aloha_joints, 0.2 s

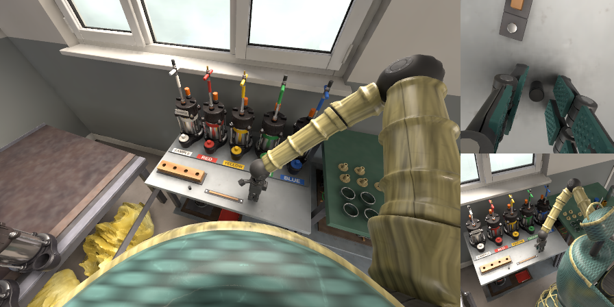R joints 105 25 34 124 -109 -42 26, 515 -109 27, 0 0 -100, 97 -26 0, 32. Torso joints 657. Base. Camera 127 2 821, 64 2 -77, 3 -100 0
[1.833, 0.440, 0.600, 2.173, -1.902, -0.739, 0.448, 0.28, 0.657, 0.000, 0.000, 0.000]

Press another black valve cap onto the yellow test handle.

[1.834, 0.441, 0.601, 2.175, -1.901, -0.740, 0.449, 0.06, 0.657, 0.000, 0.000, 0.000]
